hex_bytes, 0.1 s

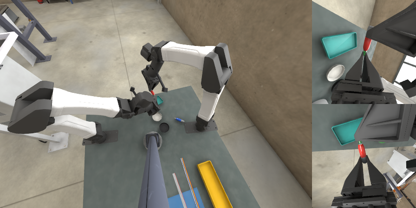R -30 520 387, -36 93 -5, -76 -33 -57, 14. L -6 534 339, 61 61 51, 58 -78 23, 4. Camera 627, 0 88 48, 100 0 0

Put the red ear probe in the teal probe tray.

7F87FD7F880A7FB7FFDF48088078017F38027F2FFF
